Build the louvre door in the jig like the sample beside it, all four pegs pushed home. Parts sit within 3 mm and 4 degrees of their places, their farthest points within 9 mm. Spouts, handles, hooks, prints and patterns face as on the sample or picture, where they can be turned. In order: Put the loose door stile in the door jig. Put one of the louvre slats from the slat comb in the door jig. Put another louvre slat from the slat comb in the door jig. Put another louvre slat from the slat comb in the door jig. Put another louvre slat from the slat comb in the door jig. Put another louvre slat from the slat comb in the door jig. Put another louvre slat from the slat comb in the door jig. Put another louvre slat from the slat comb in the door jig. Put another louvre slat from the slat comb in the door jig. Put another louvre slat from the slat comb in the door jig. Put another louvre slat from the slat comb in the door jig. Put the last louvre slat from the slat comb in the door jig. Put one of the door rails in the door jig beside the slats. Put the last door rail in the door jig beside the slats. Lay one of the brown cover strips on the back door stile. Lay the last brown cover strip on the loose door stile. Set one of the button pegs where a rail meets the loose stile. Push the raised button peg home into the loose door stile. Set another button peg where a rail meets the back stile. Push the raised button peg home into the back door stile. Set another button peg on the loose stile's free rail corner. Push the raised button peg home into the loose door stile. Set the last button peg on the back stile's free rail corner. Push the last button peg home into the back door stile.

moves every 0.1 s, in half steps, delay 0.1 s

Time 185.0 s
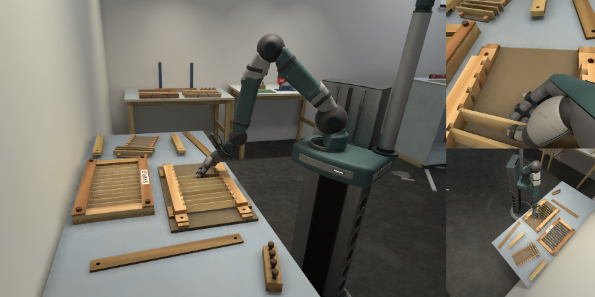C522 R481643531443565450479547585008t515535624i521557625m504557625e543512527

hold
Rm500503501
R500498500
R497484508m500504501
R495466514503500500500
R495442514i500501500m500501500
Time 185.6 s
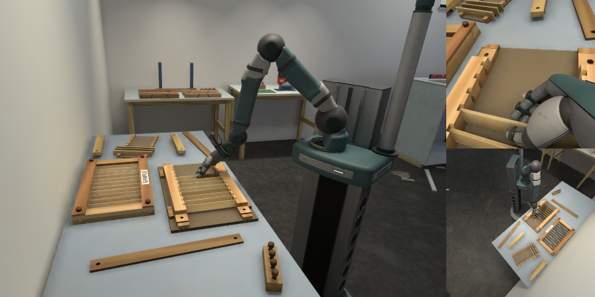C522 R481640532443566450479547586012t515534624i521559625m504562626e545510528

R490428513
R460444523502500501500t500499500
R425470536504500501500i500501500
R402492546506498502500
R397498550508498503500
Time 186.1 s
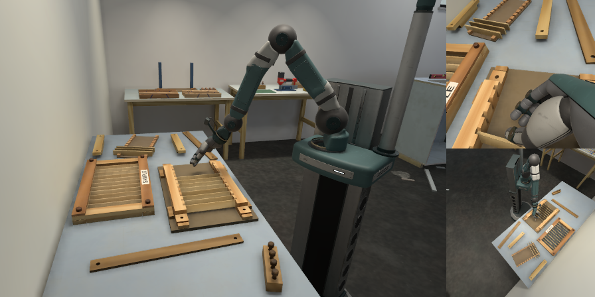C522 R470629538443567452478545587013t515533624i521560625m504562626e549507529

R400500552506498505500
R399500551506498505500
R397500553506498502500
R397500553506498502500
R400500552508498503500
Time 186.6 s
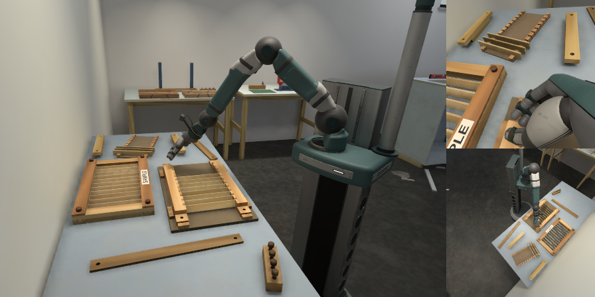C522 R441629552443568454475539589013t515533624i521561625m504562626e538519534

R399502551506496505500
R399502551508496503500
R399502551508496503500
R407500550506498505500
R416500544506498505500
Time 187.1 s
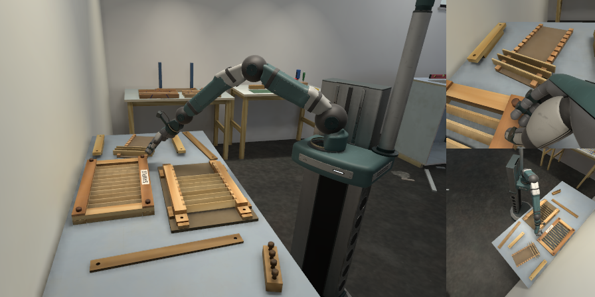C522 R418629563443570456472533590013t515533624i521561625m504562626e528538539

R437500533
R460500523503498502500
R482500511
hold
hold
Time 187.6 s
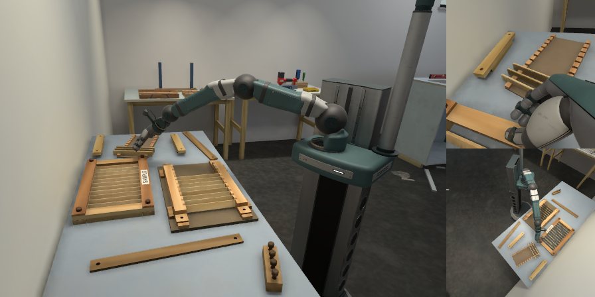C522 R406629569443570457470530590013t515533624i521561625m504562626e525550541

hold
B504500496
B515500484
B530499468
R497502500 B545499457
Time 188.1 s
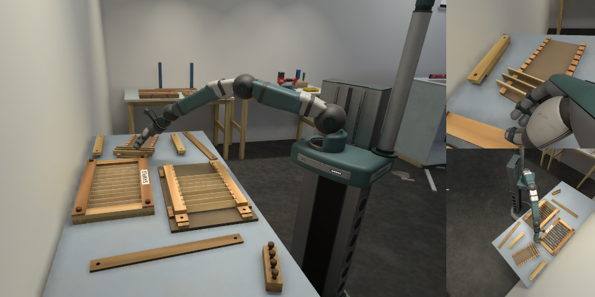C522 R405629578440570461475530592013t515533624i521561625m504562626e521550543

B555498450
R499502502 B559498443
B557498441
B551499448
B540499459
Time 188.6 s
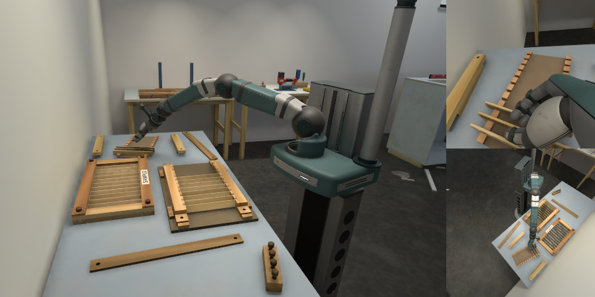C522 R396629604433570475496530595013t515533624i521561625m504562626e504550544

B526500473
R503498500
R502496497
R501496498
hold
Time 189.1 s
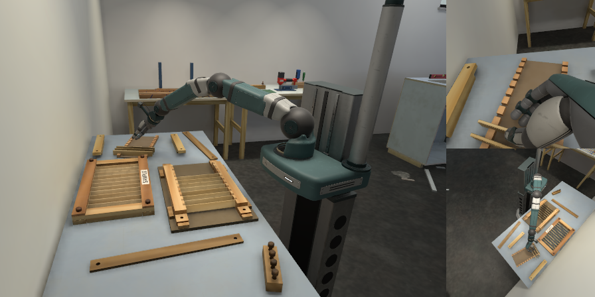C522 R396629607432570477498530595013t515533624i521561625m504562626e500550544

hold
hold
hold
hold
hold
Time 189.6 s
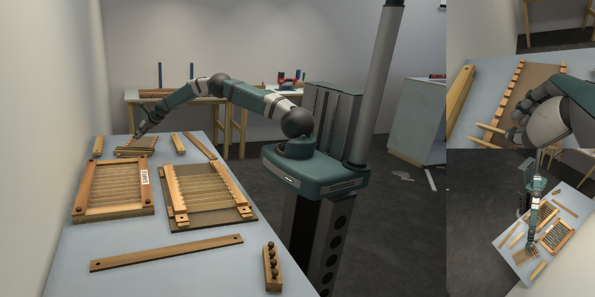C522 R396629608432570477499530595013t515533624i521561625m504562626e500550545

hold
R500512500
R500526500
R501542498
R501548498
R501542498
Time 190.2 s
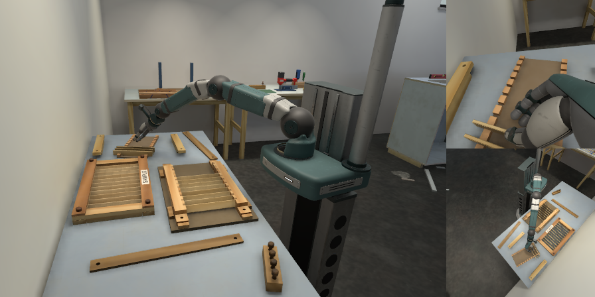C522 R396635608432570477499530595013t515533624i521561625m504562626e499555545

R500528500
R500514500
hold
hold
R502510501
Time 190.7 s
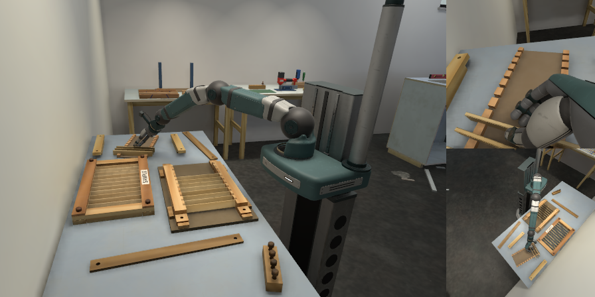C522 R396640608432570477499530595013t515533624i521561625m504562626e499558546

R502522501
R502526501
R499520502
R500512500
hold
